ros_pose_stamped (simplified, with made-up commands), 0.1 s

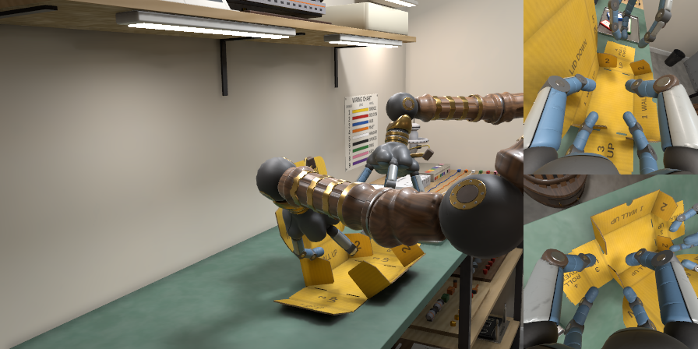R 677 -140 130, 0 44 -90, 93 33 16, 80, tips 0 -50 179, 50 0 179, 0 50 179, -50 0 179. L 719 79 122, -2 -81 -58, -53 -49 70, 79, tips 0 49 179, 50 0 179, 1 -49 179, -49 0 179. Base. Camera 203 1202 472, 52 -84 -17, -85 -53 -3
right_pose: {position: {x: 0.6771, y: -0.1403, z: 0.1302}, orientation: {x: -0.549, y: -0.805, z: -0.186, w: 0.125}}
right_gripper: {position: 0.0800}
right_thumb: {thumb_x: 0.0000, thumb_y: -0.0497, thumb_z: 0.1787}
right_index: {index_x: 0.0498, index_y: -0.0001, index_z: 0.1788}
right_middle: {middle_x: 0.0001, middle_y: 0.0499, middle_z: 0.1787}
right_ring: {ring_x: -0.0497, ring_y: 0.0002, ring_z: 0.1789}
left_pose: {position: {x: 0.7195, y: 0.0792, z: 0.1224}, orientation: {x: 0.854, y: -0.249, z: 0.115, w: 0.442}}
left_gripper: {position: 0.0789}
left_thumb: {thumb_x: 0.0000, thumb_y: 0.0492, thumb_z: 0.1787}
left_index: {index_x: 0.0498, index_y: 0.0000, index_z: 0.1789}
left_middle: {middle_x: 0.0006, middle_y: -0.0493, middle_z: 0.1790}
left_ring: {ring_x: -0.0493, ring_y: 0.0004, ring_z: 0.1793}
base: {forward: 0.0000, left: 0.0000, turn_left: 0.000}

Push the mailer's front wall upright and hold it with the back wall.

right_pose: {position: {x: 0.6800, y: -0.1567, z: 0.1198}, orientation: {x: -0.580, y: -0.754, z: -0.254, w: 0.172}}
right_gripper: {position: 0.0801}
right_thumb: {thumb_x: 0.0000, thumb_y: -0.0497, thumb_z: 0.1788}
right_index: {index_x: 0.0500, index_y: -0.0003, index_z: 0.1787}
right_middle: {middle_x: 0.0003, middle_y: 0.0495, middle_z: 0.1785}
right_ring: {ring_x: -0.0496, ring_y: 0.0001, ring_z: 0.1789}
left_pose: {position: {x: 0.7163, y: 0.0789, z: 0.1167}, orientation: {x: 0.852, y: -0.260, z: 0.117, w: 0.439}}
left_gripper: {position: 0.0879}
left_thumb: {thumb_x: 0.0000, thumb_y: 0.0487, thumb_z: 0.1786}
left_index: {index_x: 0.0498, index_y: 0.0000, index_z: 0.1788}
left_middle: {middle_x: -0.0041, middle_y: -0.0588, middle_z: 0.1806}
left_ring: {ring_x: -0.0496, ring_y: 0.0004, ring_z: 0.1794}
base: {forward: 0.0001, left: 0.0001, turn_left: 0.000}
